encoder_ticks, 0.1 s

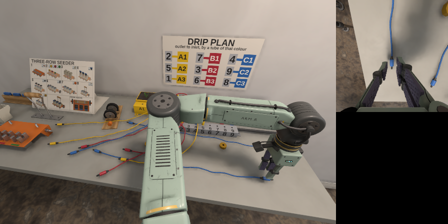R joints -18 99 84 112 -100 -88 -5, 579 -300 59, 0 -7 -100, 100 1 0, 22. Torso joints 608. Base. Head 9 38. Camera 241 14 550, 78 12 -62, 16 -99 0
1841,3171,3005,3325,908,1044,1990,22,608,0,0,2048,2151,2481

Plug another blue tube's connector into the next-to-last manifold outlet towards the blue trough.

1831,3147,3031,3342,940,1060,1988,22,608,0,0,2048,2151,2481
